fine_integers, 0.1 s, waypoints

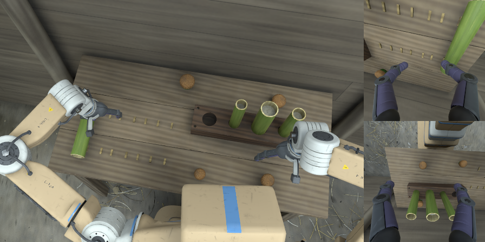R 307 -156 1045, 0 0 -100, 0 100 0, 126, tips 0 -74 146, 0 74 147. L 408 418 892, 19 -14 -97, -19 97 -17, 72, tips 0 44 146, 0 -44 146. Base. Camera -6 85 2091, 35 6 -94, 17 -99 0
30729,-15589,104543,5,-31391,-16,12610,0,-7439,14612,0,7365,14673,40757,41838,89179,-3116,29411,-2329,7155,0,4446,14593,0,-4369,14633,0,0,0

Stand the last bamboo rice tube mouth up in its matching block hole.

30734,-15610,104545,6,-31411,-22,12610,0,-7436,14613,0,7360,14675,39171,49581,87424,-219,28054,-207,7183,0,4443,14588,0,-4401,14612,67,-19,-2
